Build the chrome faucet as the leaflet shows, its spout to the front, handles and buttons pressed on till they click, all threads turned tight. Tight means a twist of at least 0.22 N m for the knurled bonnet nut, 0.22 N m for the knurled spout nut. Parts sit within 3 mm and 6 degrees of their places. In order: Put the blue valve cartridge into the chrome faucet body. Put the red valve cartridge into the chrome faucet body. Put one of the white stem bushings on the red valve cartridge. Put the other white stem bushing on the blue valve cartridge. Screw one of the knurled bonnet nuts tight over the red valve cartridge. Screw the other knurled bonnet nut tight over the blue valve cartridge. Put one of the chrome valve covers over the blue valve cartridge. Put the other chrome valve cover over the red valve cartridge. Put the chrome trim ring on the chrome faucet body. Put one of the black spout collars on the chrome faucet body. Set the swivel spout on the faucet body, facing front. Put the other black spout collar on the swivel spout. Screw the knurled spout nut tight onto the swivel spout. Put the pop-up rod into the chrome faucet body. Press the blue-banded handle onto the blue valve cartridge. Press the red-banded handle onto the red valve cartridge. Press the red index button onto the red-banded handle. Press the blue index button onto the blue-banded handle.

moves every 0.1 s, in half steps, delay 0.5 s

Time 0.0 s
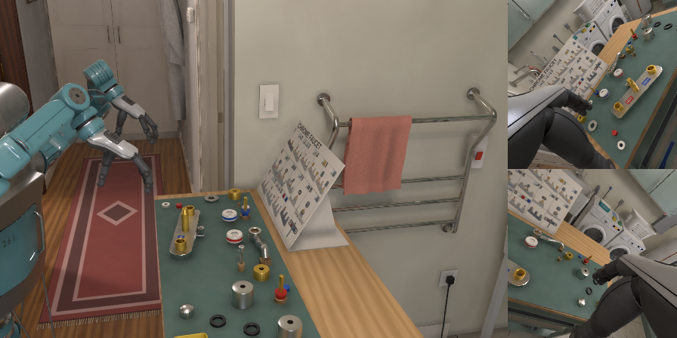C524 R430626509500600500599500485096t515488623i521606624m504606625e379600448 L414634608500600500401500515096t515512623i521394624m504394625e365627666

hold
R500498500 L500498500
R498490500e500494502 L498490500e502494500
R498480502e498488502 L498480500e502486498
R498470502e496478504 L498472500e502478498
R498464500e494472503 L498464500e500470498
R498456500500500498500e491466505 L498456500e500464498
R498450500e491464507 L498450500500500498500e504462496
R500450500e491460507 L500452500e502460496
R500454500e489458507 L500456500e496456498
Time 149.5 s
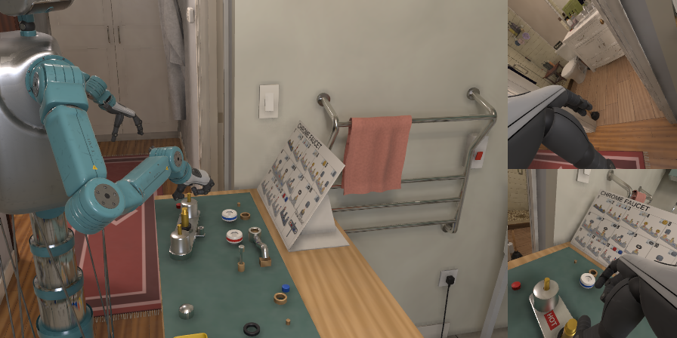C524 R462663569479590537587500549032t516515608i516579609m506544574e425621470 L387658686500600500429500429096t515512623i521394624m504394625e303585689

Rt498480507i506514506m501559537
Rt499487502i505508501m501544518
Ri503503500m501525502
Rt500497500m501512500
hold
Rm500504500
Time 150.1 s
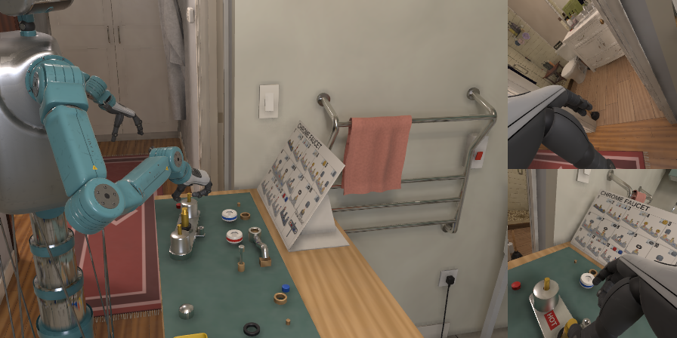C524 R462663569479590537587500549070t516498623i519601624m505565617e425621470 L387658686500600500429500429096t515512623i521394624m504394625e303585689

R510502497496502499500t500507501i500495501m500491499
R527504491488506495500t500513502i500489501m500488500
R545506484479510491500t500515502i500488501m500488500
R563506480474514486500t500510501i500488500m500488500
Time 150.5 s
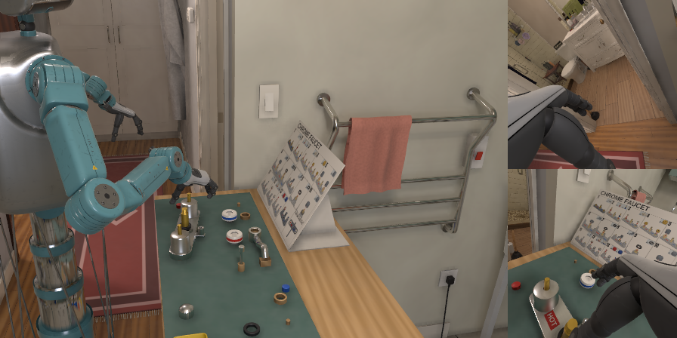C524 R462663569479590537587500549096t515488623i523606624m506604625e425621470 L387658686500600500429500429096t515512623i521394624m504394625e303585689

R571510478469516485500i500489500m500488500
R573514477467516486500t500501498i500489500m500488500
R572516475465516486500t500501498i500489500m500488500
R572518475465516486500t500507499i500489500m500489500
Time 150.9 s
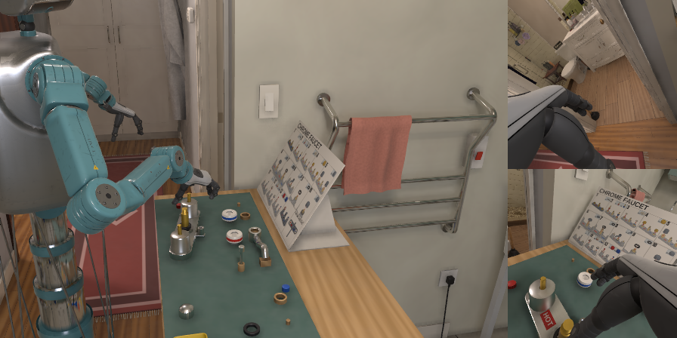C524 R466664567483593533588500547086t515495624i523597626m507596625e427622472 L387658686500600500429500429096t515512623i521394624m504394625e303585689

R573522477466516488500t500511500i500494500m500495500
R575524477466516488500t500511500i500495500m500496500
R575526477466516490500t500511500i500497500
R575530477465516491500t500501500i500497500m500497500
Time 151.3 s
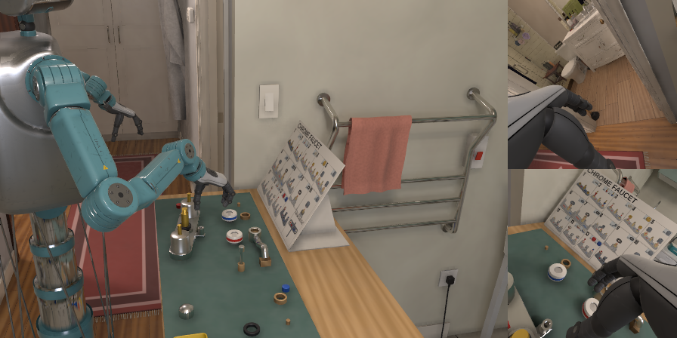C524 R480667562494599513593501536064t515504625i523583626m506582625e433624480 L387658686500600500429500429096t515512623i521394624m504394625e303585689

R567528481469514492500t500504499i500495499m500496499
R552524485476510494500t500503500i500499500m500501500
R534516489484506496500i500499500m500499500
Rt500506500i500498500m500498500
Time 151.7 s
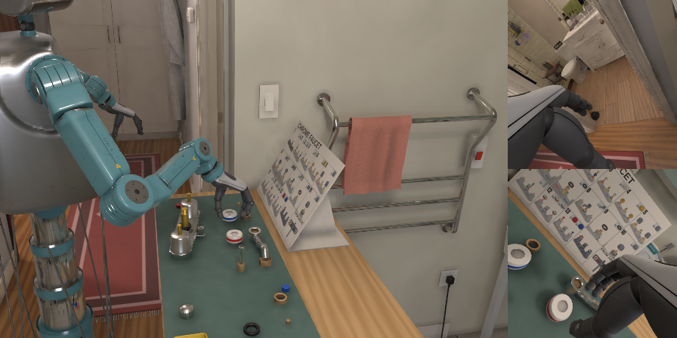C524 R496672556503599488597500525044t515515625i523574626m506574625e439626491 L387658686500600500429500429096t515512623i521394624m504394625e303585689

Rt500501500i500501500m500501500
R498498501500500500500
R500500500
R500500500
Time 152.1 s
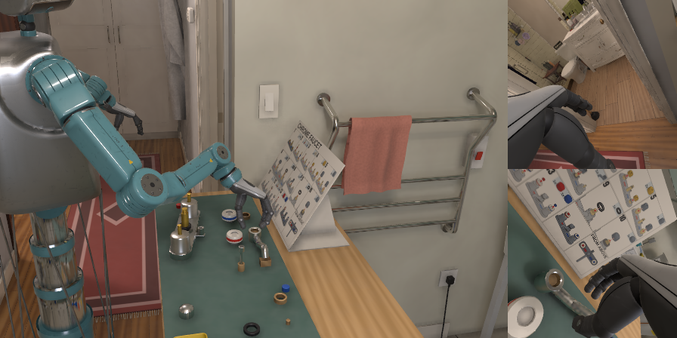C524 R509677551505595468599500516036t515520624i523571625m506571625e444627501 L387658686500600500429500429096t515512623i521394624m504394625e303585689

R500504500
R502520499500498500500
R504540501500494500500
R504550501500492500500
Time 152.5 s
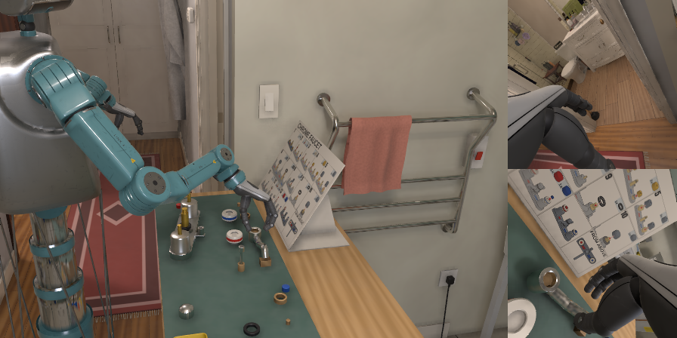C524 R510677551505594466599500516035t515522624i523572625m506572625e444627501 L387658686500600500429500429096t515512623i521394624m504394625e303585689

R504548499500494500500
R502540499500496500500
R500528500
R500514500
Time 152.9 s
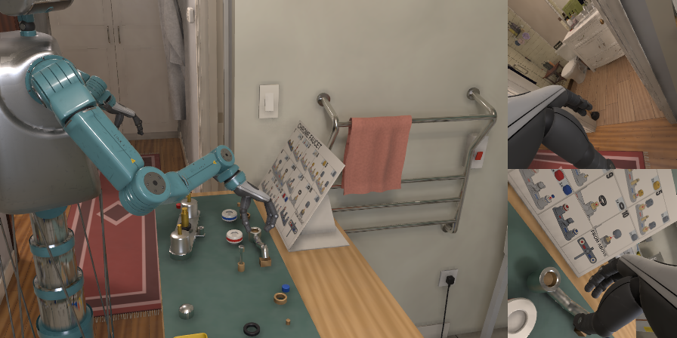C524 R510680551506594466599500517036t515521624i523572625m506573625e443628502 L387658686500600500429500429096t515512623i521394624m504394625e303585689

hold
R500500500
hold
hold
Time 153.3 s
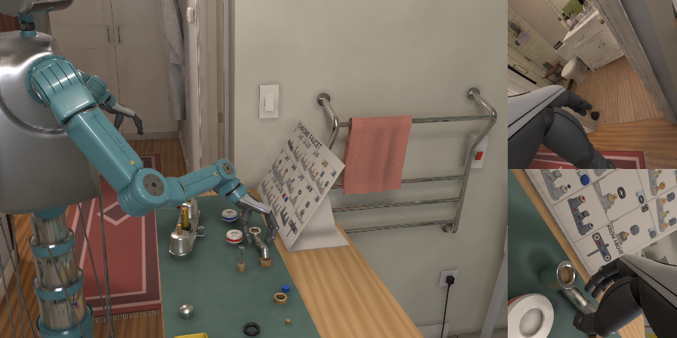C524 R511689551507594466598500520036t515521624i523572625m506573625e442629503 L387658686500600500429500429096t515512623i521394624m504394625e303585689

Rt500505500i500495500m500495500
hold
Ri500495500
Rt500504500i500495500m500495500
Rt500504500i500495500m500495500
Rt500504500i500495500m500495500
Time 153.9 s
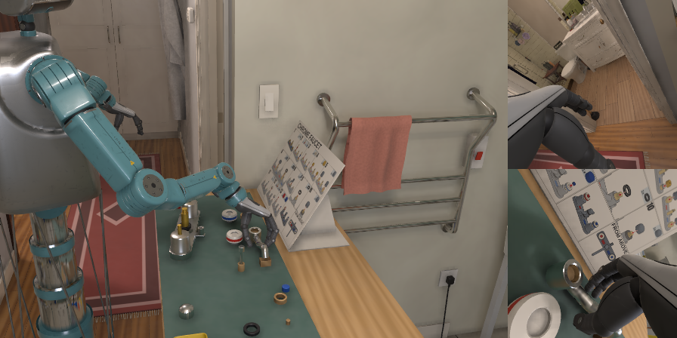C524 R511690551507594466598500521034t515522624i523571625m506572625e442629503 L387658686500600500429500429096t515512623i521394624m504394625e303585689

Rt499504500i500495500m500495500
Rt499504500i500494500m500501500
Rt500502500i500500499
Rt501508498i500496499m500496499
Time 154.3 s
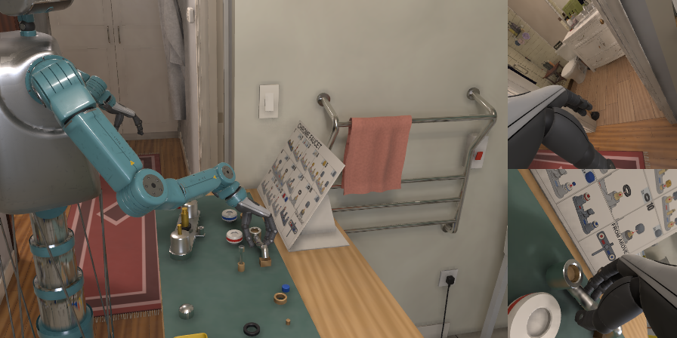C524 R511690551507594466598500521022t516528624i523564626m506565625e442629503 L387658686500600500429500429096t515512623i521394624m504394625e303585689

Rt502516495i499492497m499491497
Rt502521492i498488496m499488496
R500492500m499490496
R500476500t502521493i498488496m500490496
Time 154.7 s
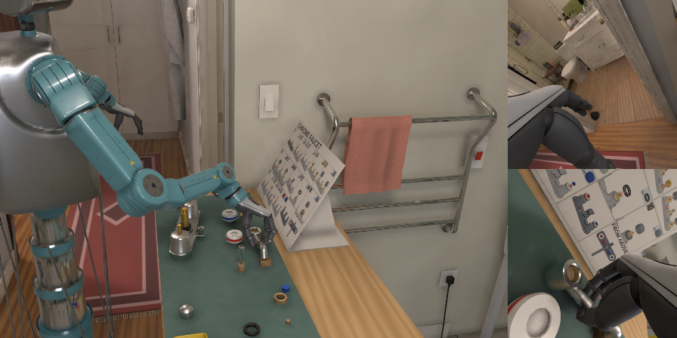C524 R511690551507594466598500520017t515530625i524561626m506564625e442629503 L387658686500600500429500429096t515512623i521394624m504394625e303585689

R500472500e510488489
R500482500
hold
hold
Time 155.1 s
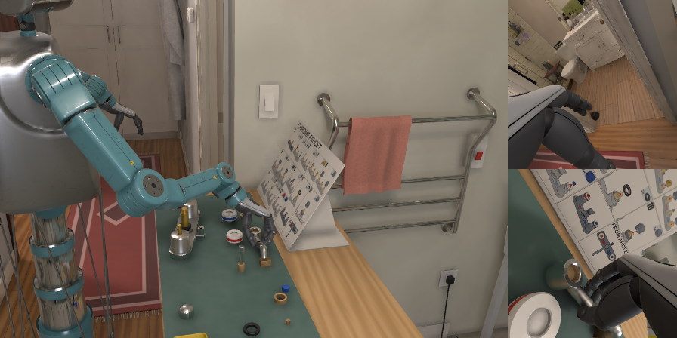C524 R511690551507594466598500521013t516533624i524561625m506561625e442629503 L387658686500600500429500429096t515512623i521394624m504394625e303585689

R499474502500496500500
R495454503500492500500
R485458506500480500500
R477476506500468500500
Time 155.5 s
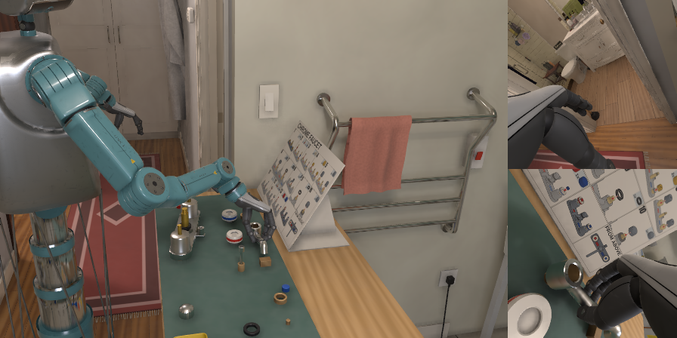C524 R511686550507594466598500520013t516533624i524560626m507561625e443628502 L387658686500600500429500429096t515512623i521394624m504394625e303585689

R473486507500462500500
R473488509500462500500
R473490509500462500500
R473488509500462500500
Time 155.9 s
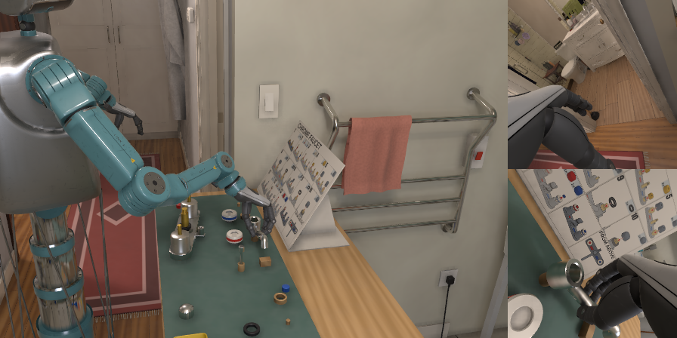C524 R510680551509594467596500527013t516532624i524560626m507561625e443626498 L387658686500600500429500429096t515512623i521394624m504394625e303585689

R473488507500460500500
R473488509500460500500
R475490507500462500500
R475488508499462498500
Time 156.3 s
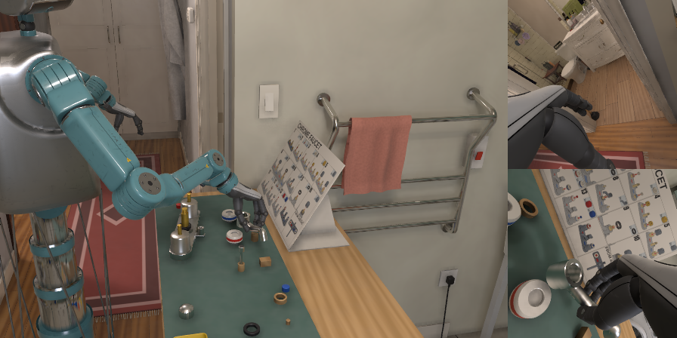C524 R505678553518594471585500552013t516532624i524560626m507561625e443623489 L387658686500600500429500429096t515512623i521394624m504394625e303585689

R475488507499462498500
R475490507500462500500
R475490507500462500500
R475488507500462500500
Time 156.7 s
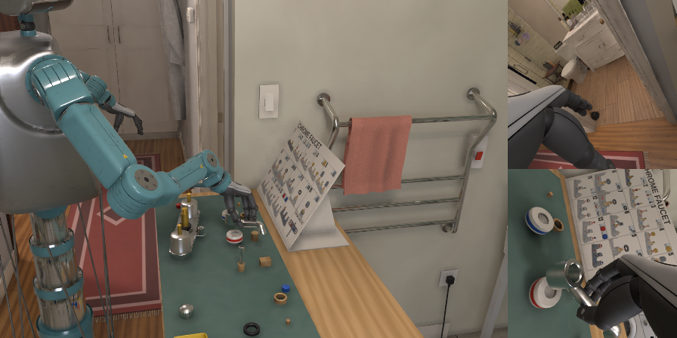C524 R499675555526594477567500574013t516532624i524560626m507561625e443617482 L387658686500600500429500429096t515512623i521394624m504394625e303585689

R475488507500462500500
R475488508500462500500
R475490508500462500500
R475490507500462500500
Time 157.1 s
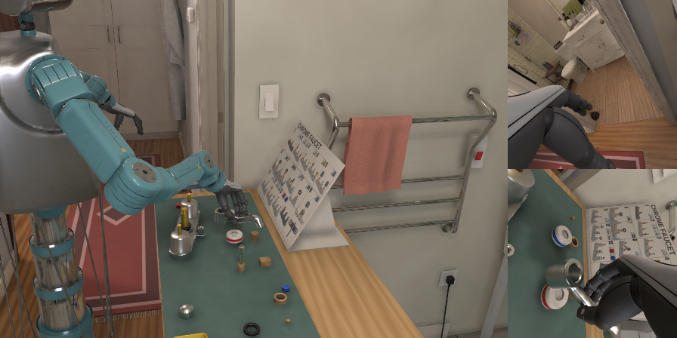C524 R494673557533593485544499590013t516532624i524560626m507561625e444611476 L387658686500600500429500429096t515512623i521394624m504394625e303585689

R475490507500462500500
R475488507500462500500
R475490507500460500500
R477490506500460500500
